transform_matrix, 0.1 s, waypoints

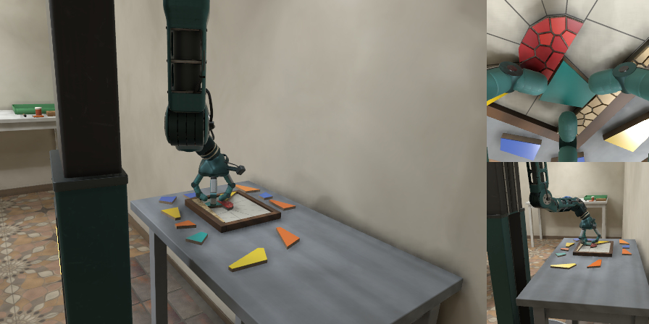R 258 253 827, 0 0 -100, -99 -10 0, 41, tips 0 -29 137, 25 14 137, -25 14 137. Base. Camera -176 -701 1230, 47 84 -25, 88 -48 4
matrix: 0.103 -0.995 0.004 0.258 -0.995 -0.103 0.001 0.253 0.000 -0.004 -1.000 0.827; gripper: 0.041; thumb: 0.000 -0.029 0.137; index: 0.025 0.014 0.137; middle: -0.025 0.014 0.137
base: 0.000 0.000 0.000

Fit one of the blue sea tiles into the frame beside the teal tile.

matrix: 0.088 -0.996 0.004 0.271 -0.996 -0.088 0.003 0.258 -0.003 -0.005 -1.000 0.841; gripper: 0.040; thumb: 0.000 -0.028 0.137; index: 0.024 0.014 0.137; middle: -0.024 0.014 0.137
